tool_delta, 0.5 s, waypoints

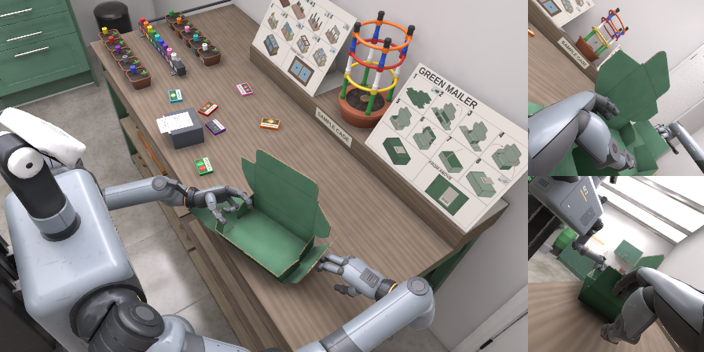R 190 941 479, -48 78 40, -60 -62 50, 56, tips 17 11 124, 27 83 124, 6 83 125, -13 40 67. L -63 936 677, 65 1 -76, -76 4 -65, 74, tips 19 -3 124, 28 -91 125, 6 -95 125, -13 -41 66. Base. Camera 1819, 2 75 66, 100 -2 0

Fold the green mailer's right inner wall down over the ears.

R499499501500500500501t500500500m500500500r500500500 L491493501501501500476t499489499i499512500m500515500r500500500 B500500500
